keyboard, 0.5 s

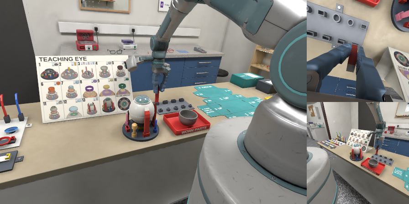R 47 384 883, 3 100 -6, -92 1 -40, 19. Base. Camera 481, 4 46 89, 100 -8 0

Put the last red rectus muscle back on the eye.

> a15 r66 s18 i1 e10 x10
